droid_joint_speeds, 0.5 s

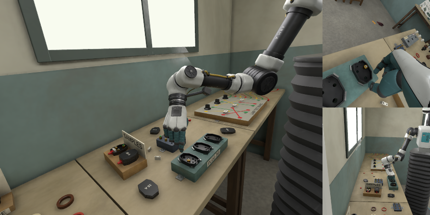R joints 14 14 91 45 -85 -57, 462 -223 84, 0 0 -100, 50 87 0, 11, tips 15 29 124, 15 65 125, 7 43 68, -10 40 62, -22 40 55. Torso joints 455. Base. Camera 639 215 375, -25 -92 -30, -95 28 -9

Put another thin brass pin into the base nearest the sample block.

[0.22, 0.40, -0.57, 0.43, 0.11, -0.37, 0.90, 0.000, 0.000, 0.000, 0.000, 0.000, 0.000, -0.002, 0.000, 0.005, 0.000, 0.000, 0.007, 0.001, -0.001, 0.008, 0.000, 0.000, 0.000, 0.000]
